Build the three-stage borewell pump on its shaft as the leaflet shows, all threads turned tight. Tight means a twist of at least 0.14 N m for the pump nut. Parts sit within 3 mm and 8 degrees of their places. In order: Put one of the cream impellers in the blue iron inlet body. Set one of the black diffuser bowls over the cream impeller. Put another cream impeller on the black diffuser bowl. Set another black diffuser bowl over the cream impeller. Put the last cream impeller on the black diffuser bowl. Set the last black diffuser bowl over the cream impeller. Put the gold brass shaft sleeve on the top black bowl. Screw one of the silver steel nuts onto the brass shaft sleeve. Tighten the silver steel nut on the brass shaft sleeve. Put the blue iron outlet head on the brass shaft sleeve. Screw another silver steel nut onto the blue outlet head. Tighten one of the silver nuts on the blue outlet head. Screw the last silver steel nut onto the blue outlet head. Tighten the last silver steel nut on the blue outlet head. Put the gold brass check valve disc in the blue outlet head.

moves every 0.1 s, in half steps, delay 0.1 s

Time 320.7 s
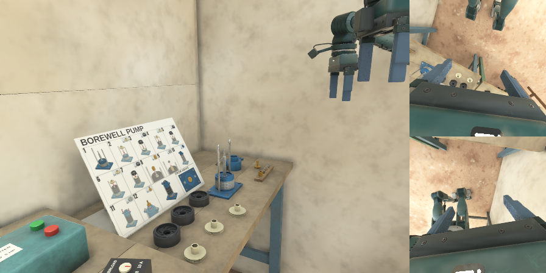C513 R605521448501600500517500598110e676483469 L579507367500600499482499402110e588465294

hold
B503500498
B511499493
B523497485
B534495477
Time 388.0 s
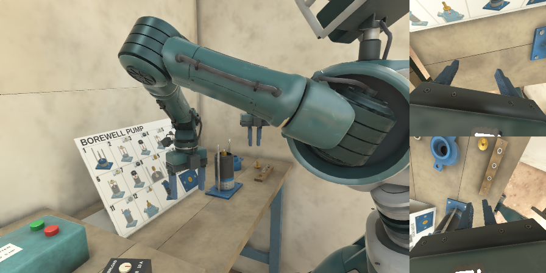C513 R553575498500600500600500501021e626521513 L487584418500600500582500558081e480492353

R547590537500498500500
R531590525
R517580516500500500500
R509550508
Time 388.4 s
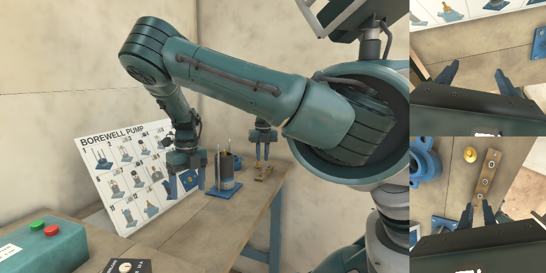C513 R561591503500600500600500502021e633524511 L487584418500600500582500558081e480492353

hold
hold
hold
hold
hold
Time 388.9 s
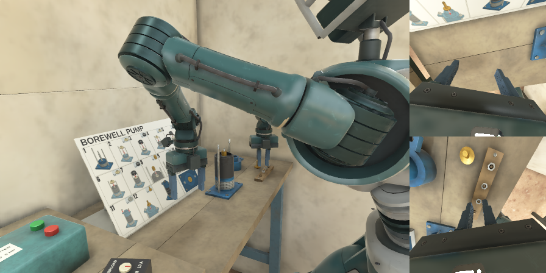C513 R562595504500600500600500501021e634525511 L487584418500600500582500558081e480492353

R501512496500502500500
R503526495500504500500
R503532495
R502528498
R500518498
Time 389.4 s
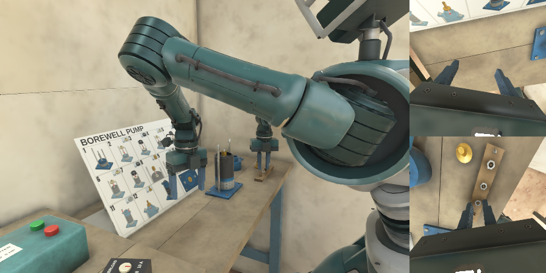C513 R562600503500600500600500500021e633526511 L487584418500600500582500558081e480492353

hold
hold
R500500500
R500500500500500500478
hold
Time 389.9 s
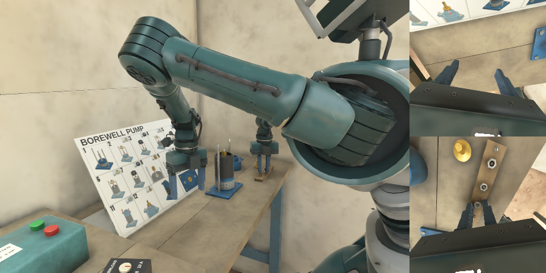C513 R562601503500600500600500500021e633527511 L487584418500600500582500558081e480492353

hold
hold
R500496500
R496474499500490500500
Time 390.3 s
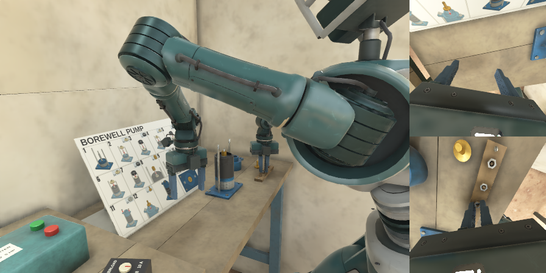C513 R562601503500600500600500499012e633527511 L487584418500600500582500558081e480492353

R491446494500478500500
R477426483500458500500
R461416471500444498500e463484511
R449416463500434498500e446484513
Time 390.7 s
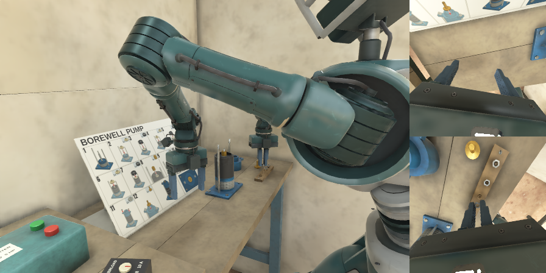C513 R559590501499600500598501521012e630524512 L487584418500600500582500558081e480492353

R446420458500432498500e434482513
R442426455500434498500e426482511
R440428455500434498500
R437430452500434498500
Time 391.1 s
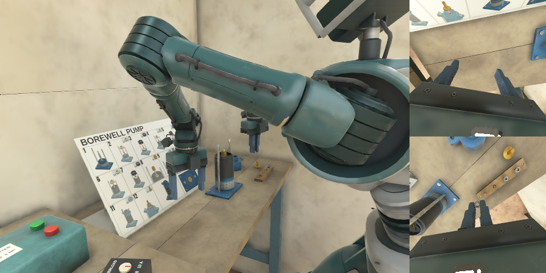C513 R548575493500600500580500560012e619521514 L487585418500600500582500558081e480492353

R433434449500434500500
R429440448500434500500
R428448446500434498500
R424464443500434498500
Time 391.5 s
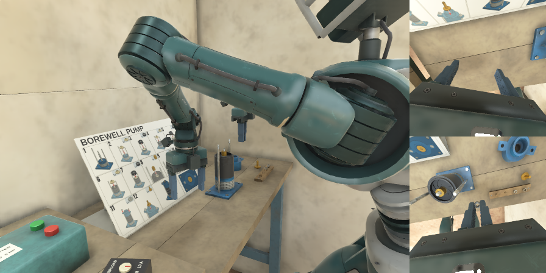C513 R534561483500600500543500590012e600517513 L487584418500600500582500558081e480492353

R424488443500434500500e410486471
R444522457500440500500
R467548474500452500500
R486540491500472500500
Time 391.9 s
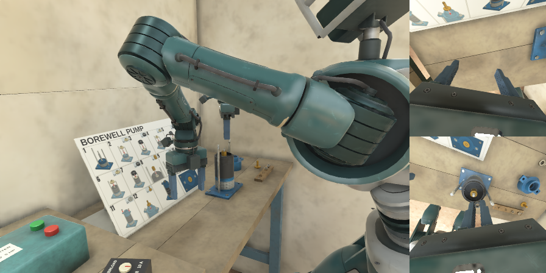C513 R519558473500600500497500600012e582514508 L487584418500600500582500558081e480492353

hold
R500500500500498502500
R502500500
hold
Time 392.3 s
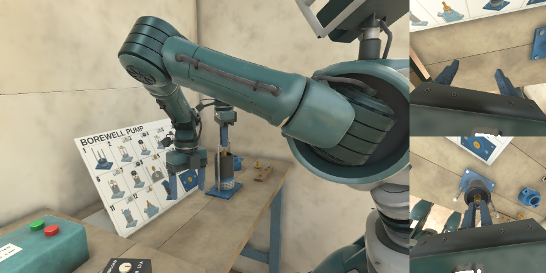C513 R517563472500600500484500599012e580517508 L487584418500600500582500558081e480492353

hold
R502504500
R502510500
R502514502
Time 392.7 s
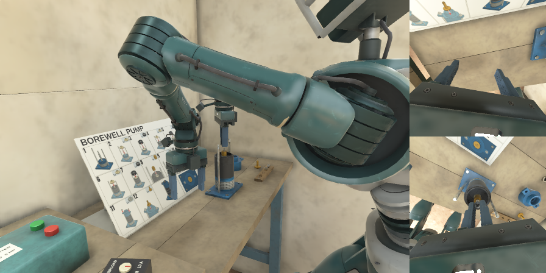C513 R517564472500600500484500599012e581517508 L487584418500600500582500558081e480492353

R502514502
R500514500
R500514500
R500508500
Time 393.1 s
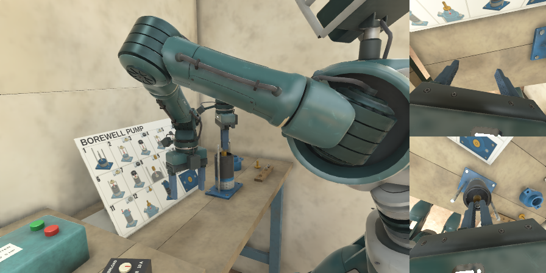C513 R518567472500600500484500599012e581519508 L487584418500600500582500558081e480492353

hold
hold
R500506502500544500500
R500506502500586500500
R500506502500606502500
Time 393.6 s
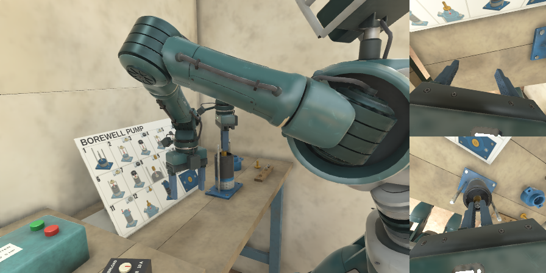C513 R518567472500600500504500600012e581519508 L487584418500600500582500558081e480492353

R500506502500608502500
R500506502500610502500e502494500
R499506504500610502500
R499506504500610502500
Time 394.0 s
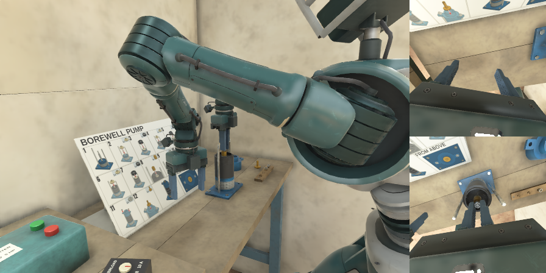C513 R517567471500600500573500569012e581518508 L487584418500600500582500558081e480492353

R499506504500610502500
R501506504502608502500
R501506504502610502500
R501506504502610502500
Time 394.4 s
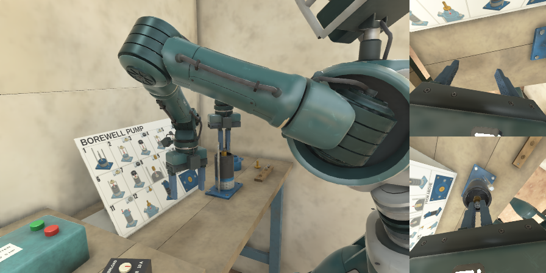C513 R517567471500600499600500508012e581518508 L487584418500600500582500558081e480492353

R503506505500610502500e502498500
R503506505500608502500
R503506505502608502500
R503506505502610502500
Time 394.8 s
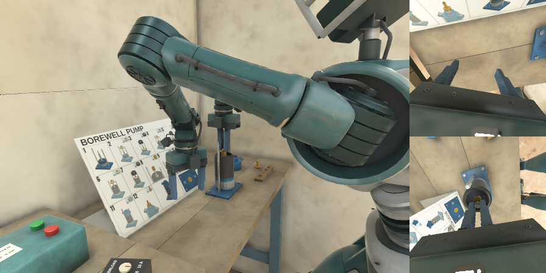C513 R517567471500600499570500428012e581518508 L487584418500600500582500558081e480492353

R505506503502610500500e502492500
R505506503500608500500
R505506503500608500500
R505506503500608500500
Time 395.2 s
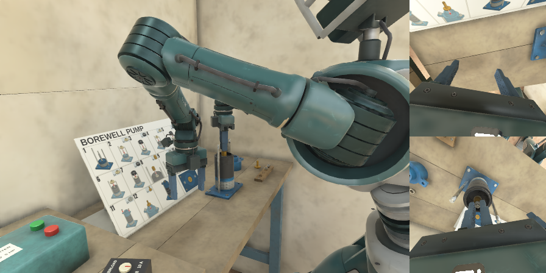C513 R517567472499600500499499400012e581517508 L487585418500600500582500558081e480492353

R506506501500608500500
R506506501500610500500
R506506501500610500500
R504506501500608500500
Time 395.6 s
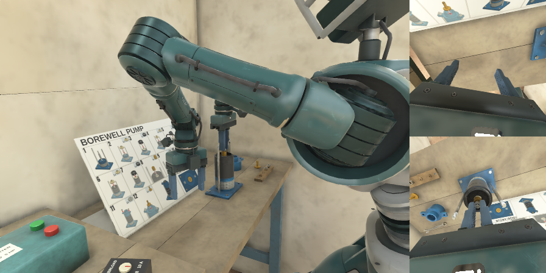C513 R517567472499600500436499423012e581517508 L487584418500600500582500558081e480492353

R504506499500608502500e502494500
R504506499500608502500
R504506499498608502500
R502506498498608502500
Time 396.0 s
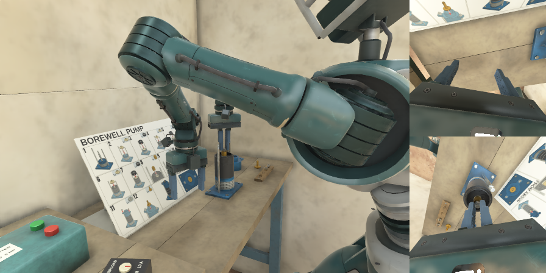C513 R517567472499600500400499500012e582516508 L487584418500600500582500558081e480492353

R502504498498604502500
R502500498500582500500
R502496498500554500500
R500496500500526500500
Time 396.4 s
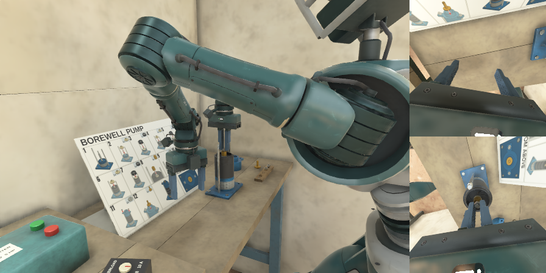C513 R517567472500600500420500561012e581516508 L487584418500600500582500558081e480492353

hold
R500496500500502500500
hold
hold
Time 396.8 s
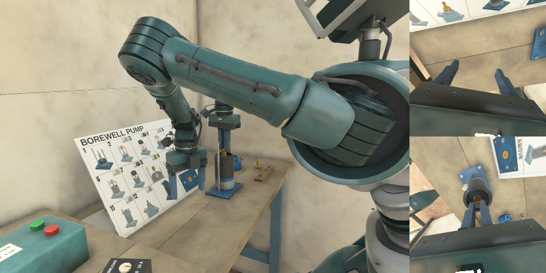C513 R517567472500600500425500566012e581516508 L487584418500600500582500558081e480492353

R500496500500500500510
R500496500500500500507
hold
hold
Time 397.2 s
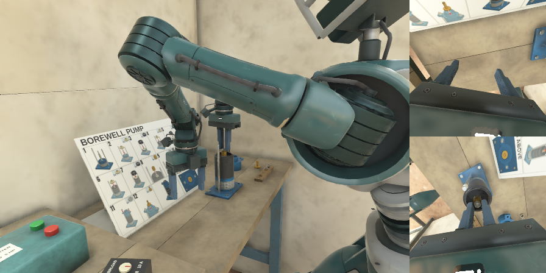C513 R517566472500600500425500566019e581515508 L487584418500600500582500558081e480492353

R500502500500498500500
R500502500500488500500
R500504500500472500500
R498504500500440500500
R498502500500410498500e500498500
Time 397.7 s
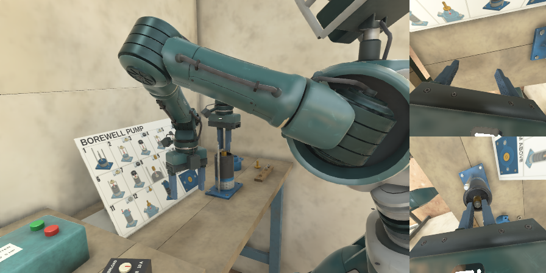C513 R517567472500600500416500555019e581516508 L487584418500600500582500558081e480492353

R500500500500396498500
R500500500500392498500
R500500500501390496500
R500500500501390496500
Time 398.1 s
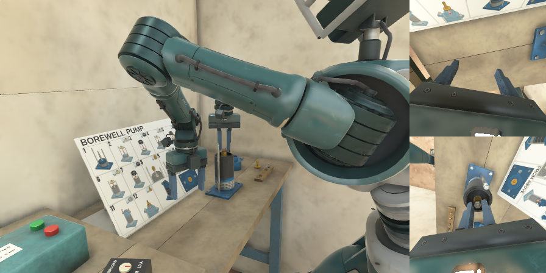C513 R517567472500600500401500483019e581516508 L487584418500600500582500558081e480492353

R500500500500392498500
R502500500500392498500
R500500500500390498500
R500500500500390498500e500498500
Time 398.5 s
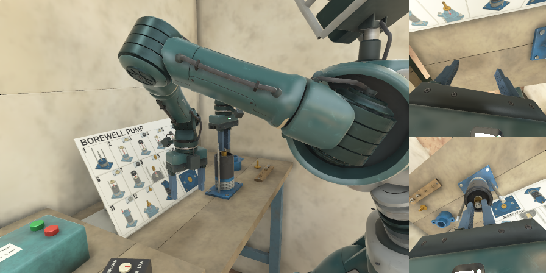C513 R517567472500600500443500418019e581517508 L487584418500600500582500558081e480492353

R500500500500392498500
R500500500500392498500
R500502500500392498500
R500500500500390498500
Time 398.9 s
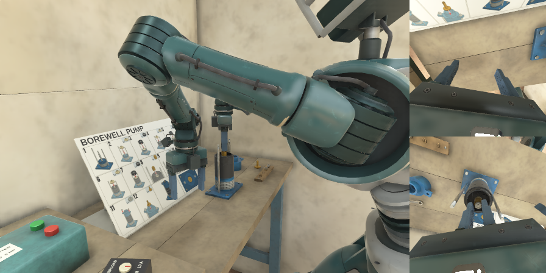C513 R517567472500600500508500400019e581517508 L487584418500600500582500558081e480492353

R500500500500390498500
R500500500500392498500
R500500500500392498500
R500500500500392498500e502494500
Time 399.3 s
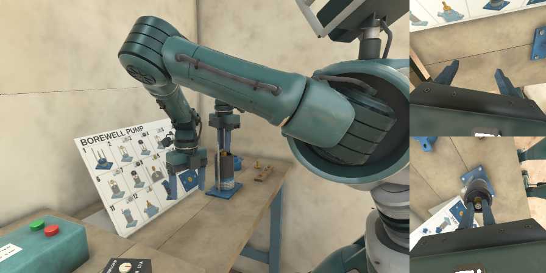C513 R517567472500600500577500436019e581518508 L487584418500600500582500558081e480492353

R500500500500392498500
R500500500501392496500
R500500500501390496500
R500500500500390498500
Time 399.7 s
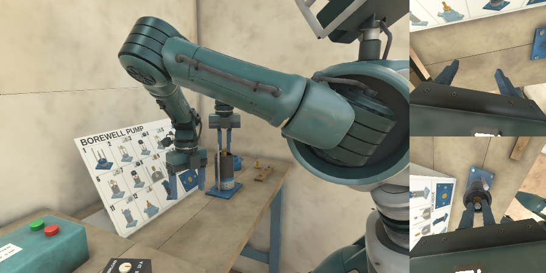C513 R517567472500600500600500509019e581518508 L487584418500600500582500558081e480492353

R500500500500392498500
R500500500500392498500
R500500500500390498500
R500500500500398498500
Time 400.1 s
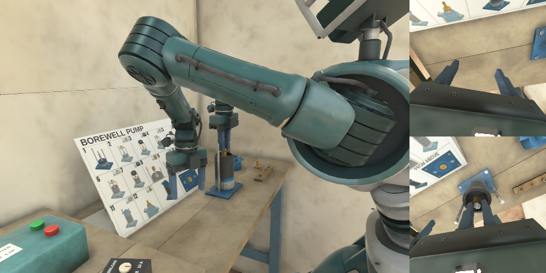C513 R517567472500600500564500577019e581519508 L487584418500600500582500558081e480492353

R500500500500436498500
R500500500500476498500
R500500500
R500500500500500500481
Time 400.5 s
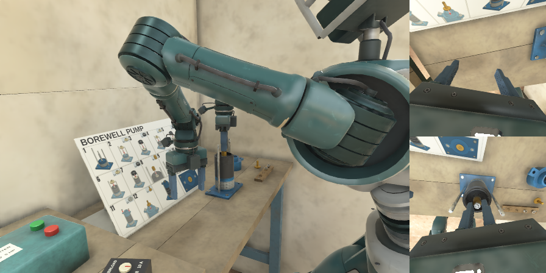C513 R517567472500600500520500598019e581519508 L487584418500600500582500558081e480492353

hold
hold
hold
R500500502500508500500
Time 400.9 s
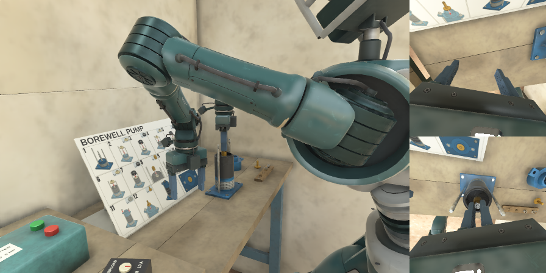C513 R517567472500600500520500598012e581519508 L487584418500600500582500558081e480492353

R500500502500544500500
R500500502502586502500e500494500
R500500502502608502500
R500500502500612502500
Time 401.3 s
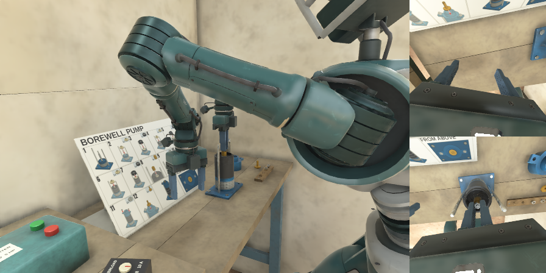C513 R517567472500600500557500582012e581519508 L487584418500600500582500558081e480492353

R500500502500612502500
R500500502501612504500e502494500
R500500502501612504500
R500500502499612504500
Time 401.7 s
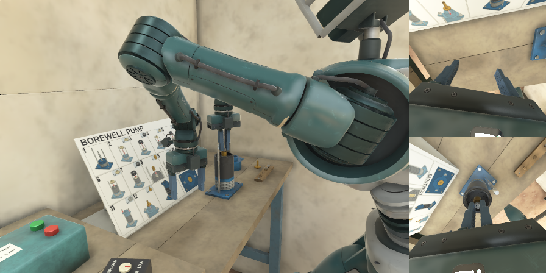C513 R517567472500600500599500516012e581518508 L487585418500600500582500558081e480492353

R500500502499612504500
R500500502499612504500
R500500502502612502500e502490500
R500500502502612502500
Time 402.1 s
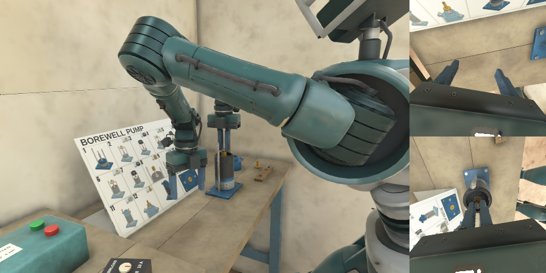C513 R517567472500600499580499440012e581518508 L487584418500600500582500558081e480492353

R500500502502612502500
R500500502501612504500
R500500502501612504500
R500500502502612502500
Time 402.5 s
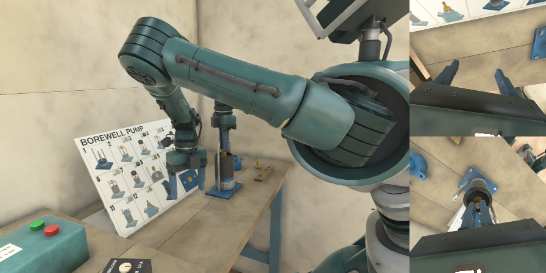C513 R517567472500600499511499401012e581517508 L487584418500600500582500558081e480492353

R500500502502612502500
R500500502502612502500
R500500502502610502500e500494500
R500500502502610502500
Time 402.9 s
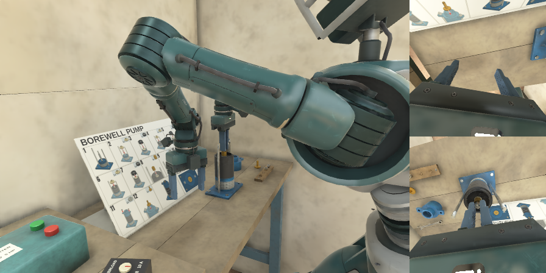C513 R517567472500600500444500417012e581518508 L487584418500600500582500558081e480492353

R500500502501612504500
R500500502501612504500
R500500502500610502500e502492500
R500500502500610502500
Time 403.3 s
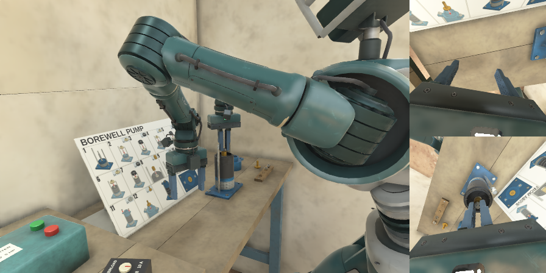C513 R517567472500600500400500493012e581516508 L487584418500600500582500558081e480492353

R500500502500612502500
R500500502500604502500
R500500502502566502500
R500500502502526502500
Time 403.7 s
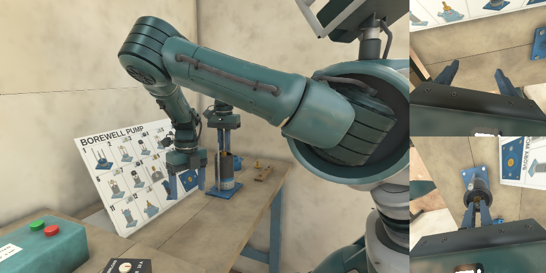C513 R517567472501600499422501563012e581516508 L487584418500600500582500558081e480492353

hold
hold
R500500502500500500510
R500500502500500500507
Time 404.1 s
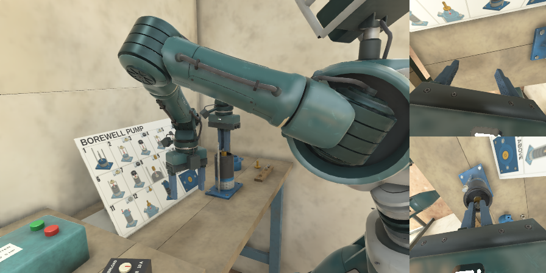C513 R517567472500600500426501567012e581516508 L487584418500600500582500558081e480492353

hold
hold
R500500500502490500500
R500500500500454500500
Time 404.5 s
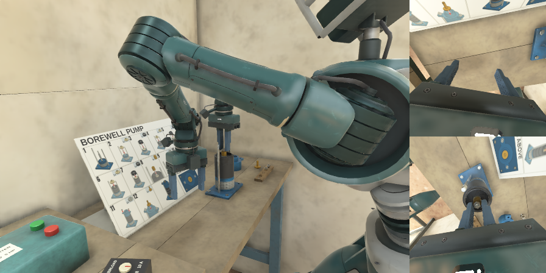C513 R517567472500600500425501567019e581516508 L487584418500600500582500558081e480492353

R500500500500414500500
R500500500500394498500
R500500500500390498500
R500500500500388498500e502494500
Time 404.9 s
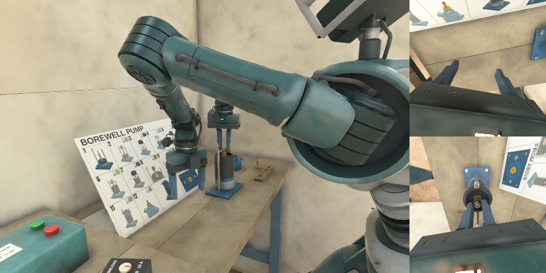C513 R517567472500600500402500522019e581517508 L487584418500600500582500558081e480492353

R500500500500388498500
R500500500500388498500
R500500498500390498500
R500500500500390498500
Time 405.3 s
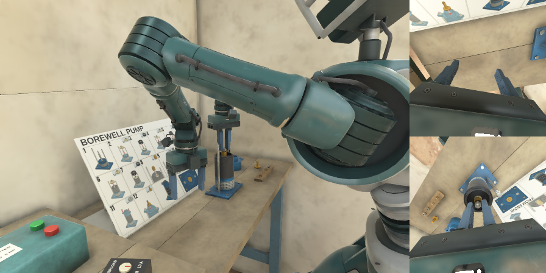C513 R517567472500600500423500436019e581517508 L487584418500600500582500558081e480492353

R500500500500388498500
R500500500500388498500
R500500500500390498500
R500500500500390498500
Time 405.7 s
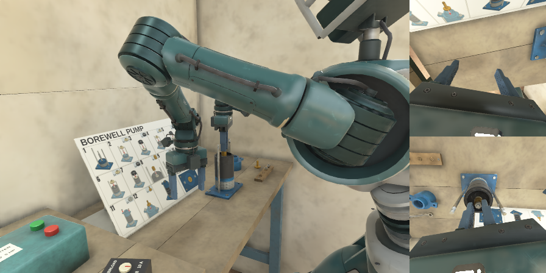C513 R517567472500600500492500400019e581518508 L487584418500600500582500558081e480492353

R500500500500388498500
R500500500500388498500e500498500
R500500500500390498500
R500500500500390498500
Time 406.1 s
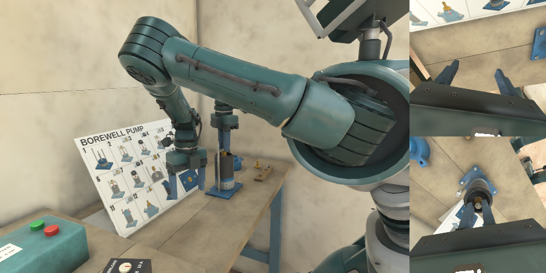C513 R517567472500600500559500419019e581518508 L487584418500600500582500558081e480492353

R500500500500388498500
R500500500500388498500
R500500500500390498500
R500500500500390498500
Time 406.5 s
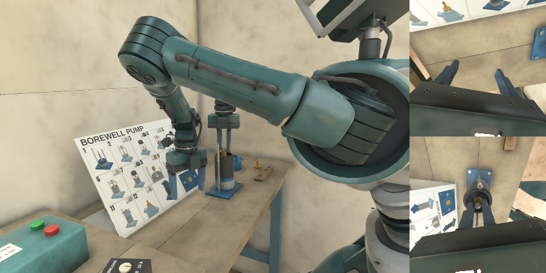C513 R517567472500600500600500497019e581519508 L487584418500600500582500558081e480492353

R500500500500390498500
R500500500500388498500e502494500
R500500500500388498500
R500500500500390498500
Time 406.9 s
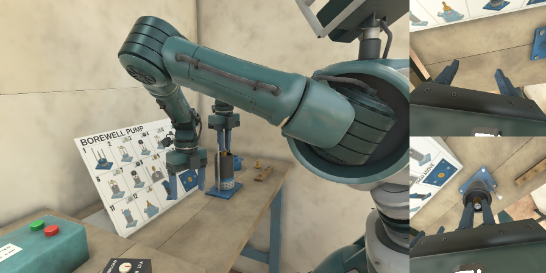C513 R517567472500600500579500562019e581519508 L487584418500600500582500558081e480492353

R500500500501396496500
R500500500500432498500
hold
hold
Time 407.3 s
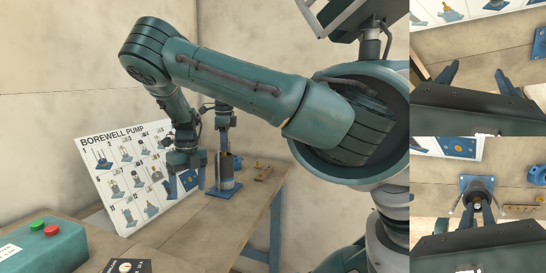C513 R517567472500600500522500598019e581519508 L487584418500600500582500558081e480492353

R500500500500500500481
hold
hold
hold
